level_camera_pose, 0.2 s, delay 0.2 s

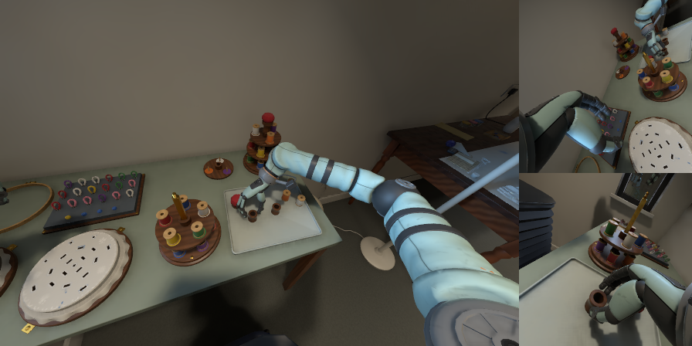R 19 483 302, 7 94 -34, -98 0 -21, 31, tips 13 18 104, 20 62 106, 6 61 105. L -390 248 134, 1 100 0, -27 0 -96, 39, tips 12 -13 104, 20 -65 105, 5 -65 105. Base. Head -20 31. Camera 520, 6 71 70, 100 -9 0
R505621325507594466402500479031t500500500i500500500m500500500 L402562283501600500473500404039t500500500i500500500m500500500 B500500500 E500500

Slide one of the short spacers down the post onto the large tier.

R505623325507594466402500479009t500501500i500491500m500491500 Li500499500
